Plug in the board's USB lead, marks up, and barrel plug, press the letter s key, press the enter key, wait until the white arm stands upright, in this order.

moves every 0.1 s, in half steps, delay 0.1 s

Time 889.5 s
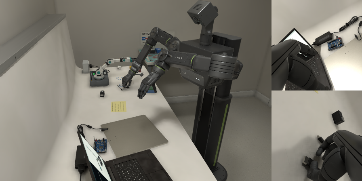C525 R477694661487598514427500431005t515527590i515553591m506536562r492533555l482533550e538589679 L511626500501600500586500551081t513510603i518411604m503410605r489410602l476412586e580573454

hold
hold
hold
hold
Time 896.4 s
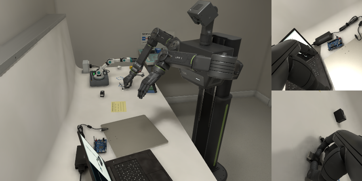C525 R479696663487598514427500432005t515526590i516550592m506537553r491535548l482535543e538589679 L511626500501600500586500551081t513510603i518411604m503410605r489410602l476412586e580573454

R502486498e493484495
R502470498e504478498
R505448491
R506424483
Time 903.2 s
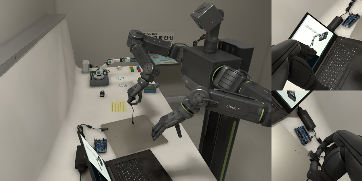C525 R492646503496600508410500456005t515526590i516550592m506537553r491536547l482535543e496577578 L522631417500600500600500496081t513510603i518411604m503410605r489410602l476412586e613597390

B529546463
B525539468
B519531475
B513522483
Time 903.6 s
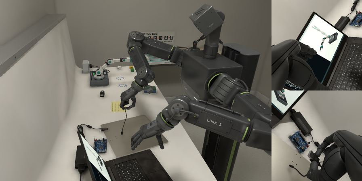C525 R484646493497600509406500465005t515526590i516550592m506537553r491536547l482535543e496576568 L505632405500600501599500485081t513510603i518411604m503410605r489410602l476412586e594597369

B507511491
hold
hold
hold
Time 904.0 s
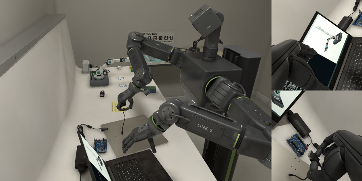C525 R482646491497600508405500468005t515526590i516550592m506537553r491536547l482535543e496576567 L501631403500600500599500483081t513510603i518411604m503410605r489410602l476412586e591597366

hold
hold
hold
hold
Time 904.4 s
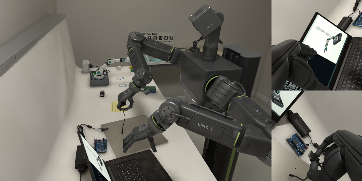C525 R482646491497600509405500467005t515526590i516550592m506537553r491536547l482535543e495576566 L501631403500600501599500483081t513510603i518411604m503410605r489410602l476412586e591597366

hold
hold
hold
R500502498
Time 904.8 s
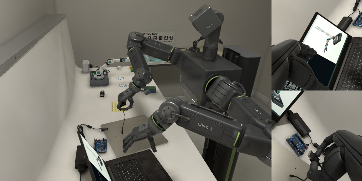C525 R482646491497600508405500467005t515526590i516550592m506537553r491536547l482535543e495576566 L501631403500600500599500483081t513510603i518411604m503410605r489410602l476412586e591597366

R500514486500500502500e495498475
R493530471502500504500e487506454
R480552461503498506500e481524441
R462564461503498506500e480538445
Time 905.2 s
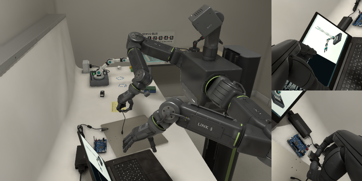C525 R481649488495599509405499467005t515526590i516550592m506537553r491536547l482535543e494578560 L501631403500600500599500483081t513510603i518411604m503410605r489410602l476412586e591597366

R439564489503496506500
R423556517504496504500
R418556533504494504500
R422562529505494505500
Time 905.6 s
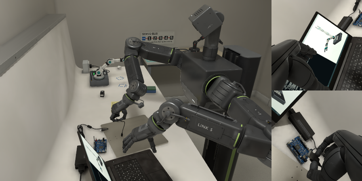C525 R470660486493599512406497465005t515526590i516550592m506537553r491536547l482535543e492584558 L501631403500600500599500483081t513510603i518411604m503410605r489410602l476412586e591597366

R445572504505494505500
R471580474507494505500
R496576451507494505500
R511568439507496505500
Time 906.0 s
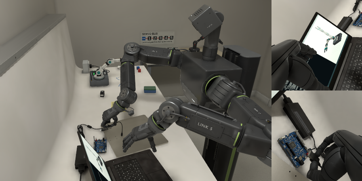C525 R461673485490598516408497462005t515526590i516550592m506537553r491536547l482535543e490593551 L501631403500600500599500483081t513510603i518411604m503410605r489410602l476412586e591597366

R522554434507498505500
R528544431507498505500
R530538431505498505500
R532536433505500505500
